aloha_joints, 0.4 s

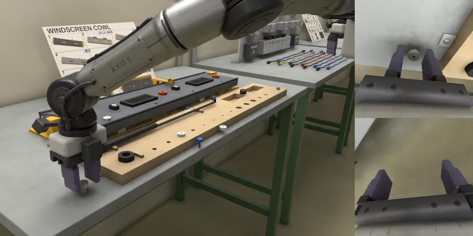R joints 66 54 -66 123 80 -101 65, 431 -241 153, 0 0 -100, 0 -100 0, 94. L joints 88 116 -125 66 107 -57 -26, 34 829 3, 0 0 -100, 49 -87 0, 36. Torso joints 376. Base. Camera -566 878 344, 87 -36 -34, -38 -93 2
[1.544, 2.024, -2.182, 1.154, 1.872, -1.000, -0.450, 0.38, 1.153, 0.937, -1.156, 2.145, 1.400, -1.762, 1.139, 1.00, 0.376, 0.000, 0.000, 0.000]

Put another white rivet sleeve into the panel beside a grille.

[1.544, 2.025, -2.181, 1.154, 1.872, -1.000, -0.450, 0.00, 1.153, 0.937, -1.156, 2.145, 1.400, -1.762, 1.139, 1.00, 0.376, 0.000, 0.000, 0.000]
